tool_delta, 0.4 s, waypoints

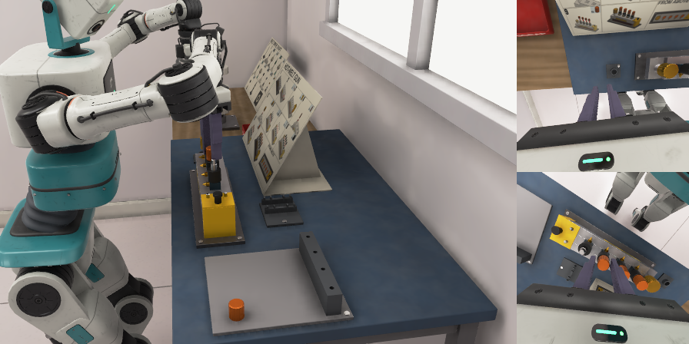R -116 477 1134, 0 100 0, -52 0 85, 36. L -197 447 1488, 0 100 0, 24 0 -97, 21. Base. Camera 627, 0 43 90, 100 1 0

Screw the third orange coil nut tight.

R500500500500500467500 L500500500 B500500500
